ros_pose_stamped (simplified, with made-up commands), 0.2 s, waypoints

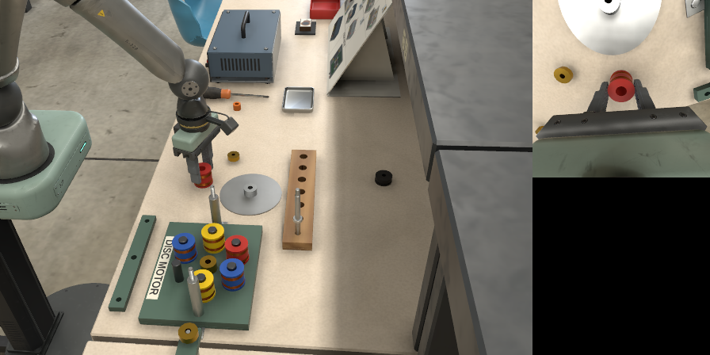R 467 -16 33, 0 0 -100, -34 -94 0, 41. Camera 726 -932 782, -10 76 -64, 99 10 -4
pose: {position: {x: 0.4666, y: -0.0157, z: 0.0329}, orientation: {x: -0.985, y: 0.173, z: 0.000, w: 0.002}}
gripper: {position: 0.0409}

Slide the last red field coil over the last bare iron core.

pose: {position: {x: 0.4704, y: -0.1011, z: 0.0914}, orientation: {x: -0.974, y: 0.224, z: -0.001, w: 0.002}}
gripper: {position: 0.0309}
